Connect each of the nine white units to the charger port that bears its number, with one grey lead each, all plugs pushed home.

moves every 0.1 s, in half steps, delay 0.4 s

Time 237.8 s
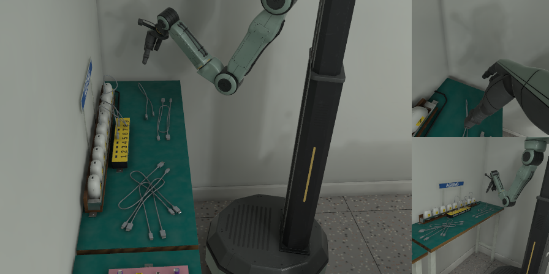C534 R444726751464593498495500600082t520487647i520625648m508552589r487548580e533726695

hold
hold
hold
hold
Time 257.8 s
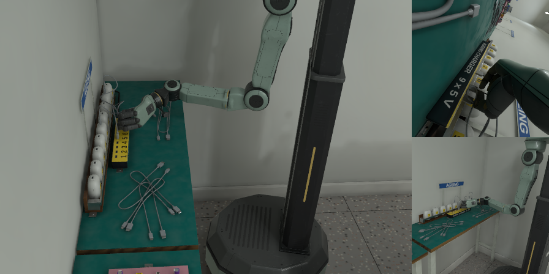C534 R423758660404526496504499400003t522540628i524574630m508552586r487549579e561735680

hold
R510494503
R525488509
R539484521497502496500t500501500
R547482534492506489500
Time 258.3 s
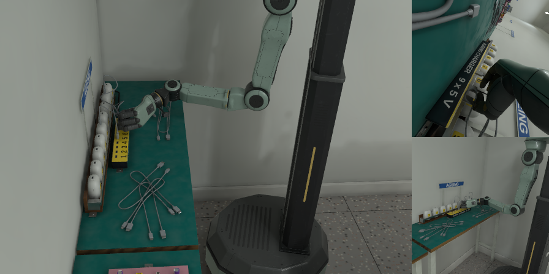C534 R424758660404526496503499400005t522538629i524574630m507552590r487549580e561735680

R545484548485514476500
R538490557477520465500
R532494560474524459500
R527496561474526457500
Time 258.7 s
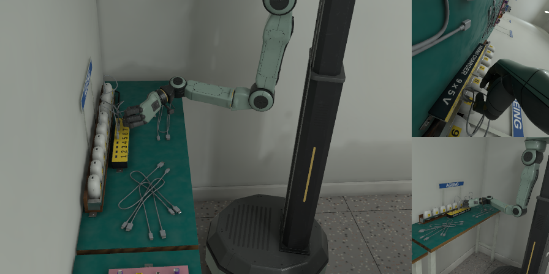C534 R431755665405530498501496400005t522539629i524574630m507552590r487549580e568735680

R520500560474526457500
R516504558472526457500
R514506557472526455500
R514508557474526455500
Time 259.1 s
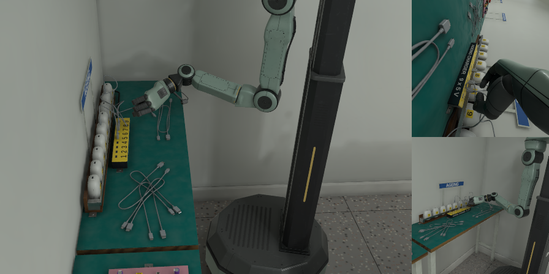C534 R440755680420560505478479405004t522539629i524574630m507552590r487549580e570735679

R512508555476526457500
R511510553474526457500
R509514551474526457500
R507516550474524457500
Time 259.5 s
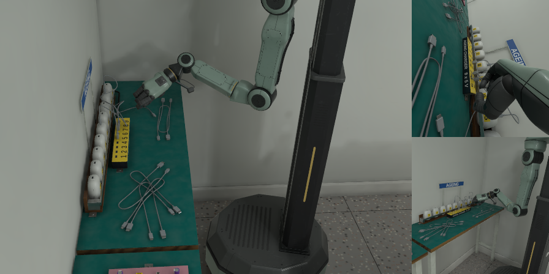C534 R444757691442582503455471416004t522539629i524574630m507552590r487549580e564735682

R507518548474524457500
R508520543474524457500
R507524537474524457500
R504526532476524461500
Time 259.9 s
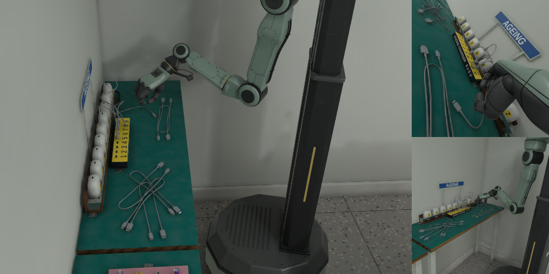C534 R448760702471596493431475433004t522539629i524574630m507552590r487549580e554733689

R502522518484518470500
R501516506489510481500
R500508502495506491500
R500504500497504496500
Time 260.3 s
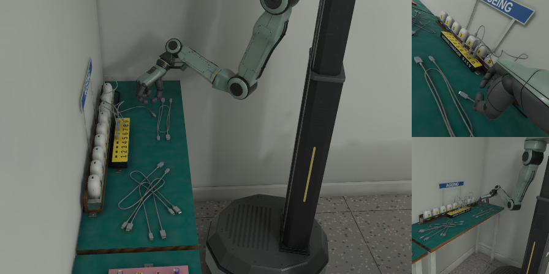C534 R451766710500597476413488451004t522539629i524574630m507552590r487549580e545730696

R500502500500502498500
hold
hold
hold
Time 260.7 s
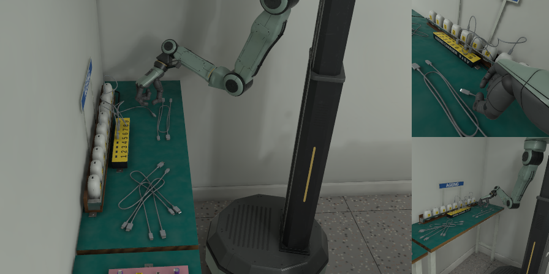C534 R451768711508595470410494457004t522539629i524574630m507552590r487549580e543729698

hold
R501504492499496496500
R502510486497492490500
R502518486497490490500
R500522488497490492500
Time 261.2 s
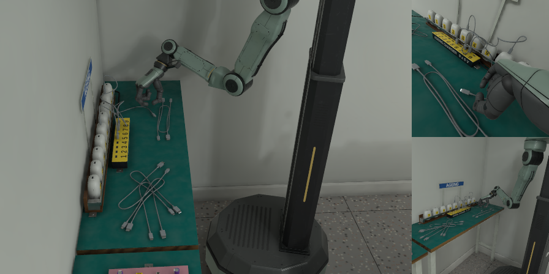C534 R451768711509595470410495457004t522539629i524574630m507552590r487549580e542729698

R503524490
R503524494
R503518495
R501512496
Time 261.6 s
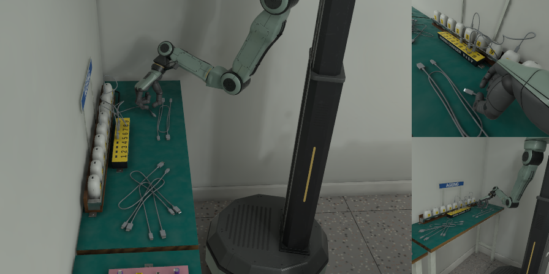C534 R452772708517593469413499451004t522539629i524574630m507552590r487549580e539728699

R502506498
hold
hold
Rt500501500i500499500
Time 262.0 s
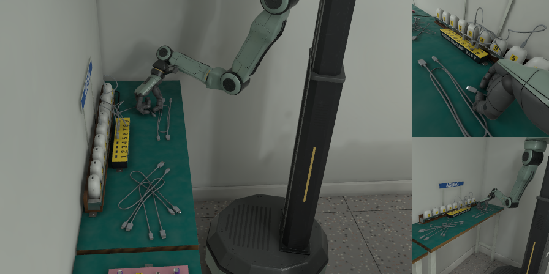C534 R452776706517593469413500451004t522539628i524574630m507552590r487549580e540728699

Rt500504500i500496500
Ri500495500
Rt500504500
Rt500503500i501495500
Rt500503500i501495500
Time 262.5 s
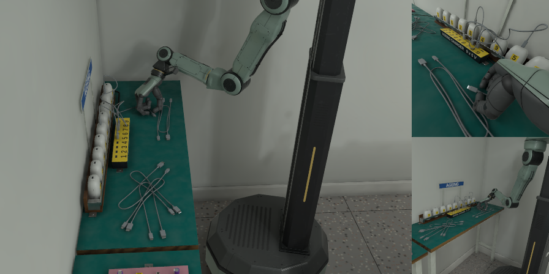C534 R453776706517593469413500451001t522541628i524572630m507552590r487549580e540728698

Rt500503500i501495500
Rt500504500i500496500
Rt500504500
R498496500t500500499
